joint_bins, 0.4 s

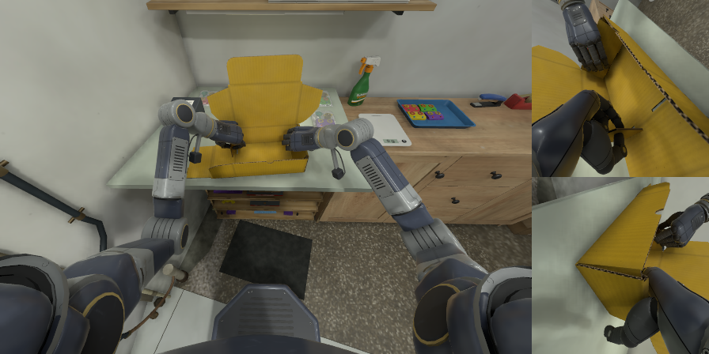R joints 39 51 -62 91 56 -62 -75, 604 -111 38, 72 -9 -69, 0 99 -12, 58, tips 15 11 124, 21 84 125, 4 83 125, -12 83 122, -28 85 109. L joints 12 43 -14 83 43 -92 -74, 587 125 34, 41 5 -91, -15 99 -1, 0, tips 13 -35 106, 20 -49 107, 7 -46 60, -10 -43 56, -22 -41 51. Torso joints 503. Base. Camera 104 1 506, 60 1 -80, 2 -100 0

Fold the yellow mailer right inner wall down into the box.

129 128 128 130 128 127 129 154 128 128 128 128 128 128 128 128 128 128 128 128 128 128 128 128 128 128 128 128 128 128 0 128 128 128 128 128 128 128 128 128 128 128 128 128 128 128 128 128 128 128
